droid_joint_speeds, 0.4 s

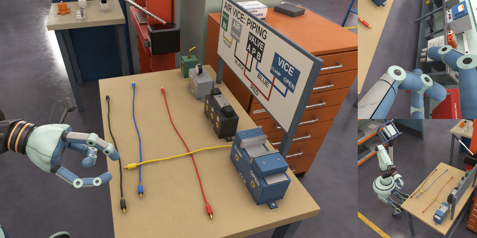R joints 32 -30 134 -29 -4 95, 389 -224 304, 80 -49 -34, -31 -83 47, 36, tips 0 29 102, 21 12 147, -21 12 147. Torso joints 106. Base. Camera 355 -593 711, 35 68 -64, 89 -45 1

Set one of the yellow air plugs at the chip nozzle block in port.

[-0.11, 0.29, -0.39, -0.11, 0.53, -0.82, 0.75, 0.000, 0.000, 0.000, 0.000, 0.000, 0.000, 0.000, 0.000, 0.000, 0.000, 0.000, 0.000, 0.000]
